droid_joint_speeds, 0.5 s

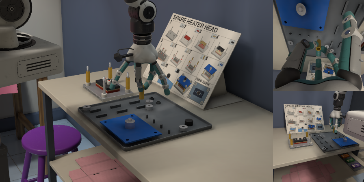R joints 11 29 124 -1 27 -43, 478 -87 121, 0 -1 -100, 84 54 0, 10, tips 0 -14 146, 93 -30 144, 7 11 146, -7 10 146, -90 -29 145. Torso joints 779. Base. Camera -484 -1125 645, 63 69 -36, 74 -67 1

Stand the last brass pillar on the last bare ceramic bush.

[-0.52, -0.14, 0.01, 0.02, 0.14, 0.49, 1.00, 0.000, 0.002, -0.002, -0.009, 0.003, 0.003, 0.000, 0.000, 0.000, 0.000, 0.000, -0.002, 0.000, 0.000, 0.000, 0.000, 0.000, 0.000, 0.000]
